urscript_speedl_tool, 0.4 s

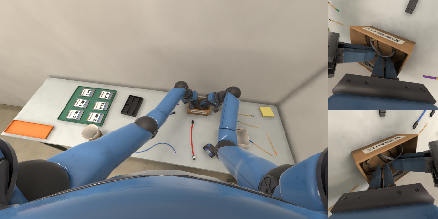R 259 751 490, -47 85 24, -84 -52 15, 10. L 210 750 495, 53 84 10, -85 52 9, 10. Base. Camera 1596, 0 86 51, 100 0 0

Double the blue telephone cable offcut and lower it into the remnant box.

speedl(in_tool([-0.005, 0.018, -0.037, -0.50, 0.06, -0.03]), a=5) # right
rq_move(211) # right
speedl(in_tool([-0.006, -0.014, -0.040, 0.50, 0.06, 0.04]), a=5) # left
rq_move(206) # left
set_base([0.000, 0.000, 0.000])
